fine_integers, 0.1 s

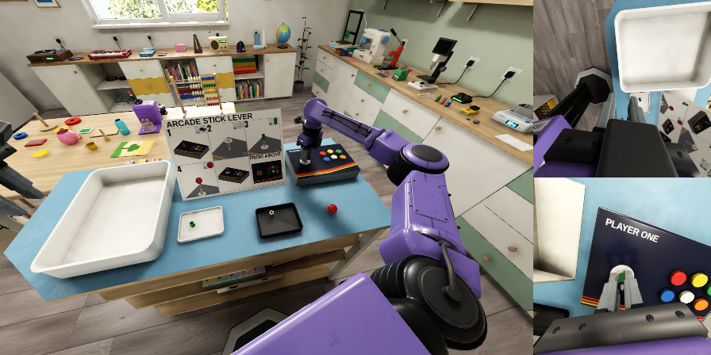R 574 -443 74, 0 0 -100, 23 -97 0, 13. L 470 269 322, 0 0 -100, 88 -48 0, 25. Head -26 47. Camera 121 -35 574, 61 -30 -73, -44 -90 0
57398,-44265,7447,31195,3653,-5,1337,46960,26879,32160,-27034,-15989,17,2481,-4531,8196

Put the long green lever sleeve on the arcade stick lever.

57406,-44269,7332,31200,3656,7,3237,46989,26866,32154,-27031,-15986,17,2481,-4518,8185
